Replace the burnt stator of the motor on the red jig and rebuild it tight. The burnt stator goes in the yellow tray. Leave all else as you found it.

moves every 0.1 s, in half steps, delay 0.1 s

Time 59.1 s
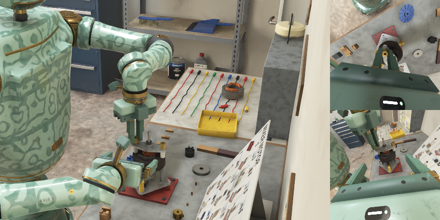C528 R483663485526530592596500473110e400639413 L482671520500600500576500565015e498627590

L500498500499382502500e504462505
L500498500500382500500
L500498500500382500500
L500498500499382502500
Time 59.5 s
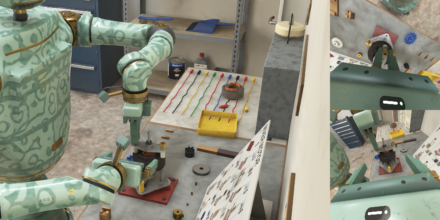C528 R483663485526530592596500473110e400639413 L482671520500600500499500600015e499617591

L499498502499382502500
L499498502499382502500
L499498502500382500500e497464498
L499498502500382500500
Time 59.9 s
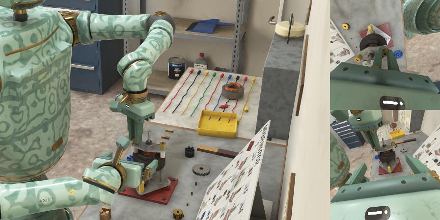C528 R483663485526530592596500473110e400639413 L482671520500600500416501555015e499606590

L499496502499382502500
L499496502500382500500
L499496502500384500500
L497496500499382502500
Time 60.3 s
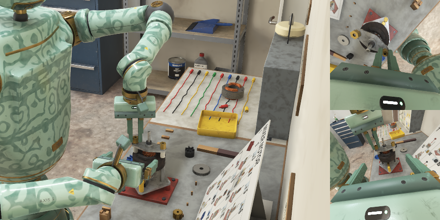C528 R483663485526530592596500473110e400639413 L482671520501600500402500482015e497599589

L497496500499382502500
L497496500500382503500
L497496500500382503500
L497496500499382502500
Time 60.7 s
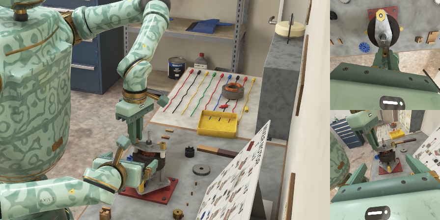C528 R483663485526530592596500473110e400639413 L483671520500600500451500413015e494590587

L497496500500392500500
L497496500500430500500
L497496500500474500510
hold
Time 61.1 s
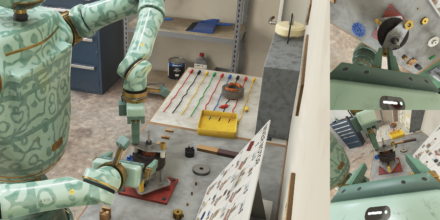C528 R483663485526530592596500473110e400639413 L483671520500600500512500401016e490581584

hold
hold
L500500500500508500500
L498500499500548500500
